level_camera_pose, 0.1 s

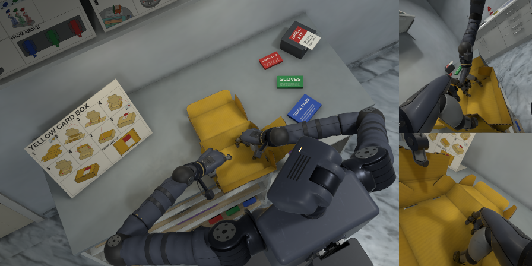R 44 1663 664, -17 97 -19, -75 0 66, 47, tips 15 3 124, 15 86 126, 6 44 73, -10 40 65, -21 40 58. L -51 1531 552, 19 97 17, -71 25 -65, 47, tips 15 -4 125, 15 -89 125, 6 -43 74, -10 -40 66, -21 -39 59. Base. Camera 2530, -8 91 41, 100 9 0
R511916416483597481425500566047t500500500i500500500m500500500r500500500l500500500 L487883388519597517429525435047t500500500i500500500m500500500r500500500l500500500 B500500500

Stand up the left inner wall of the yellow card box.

R512919416484597481425500567045t500502500i499502500l499500499 L494883391517598513424522439045t500498500
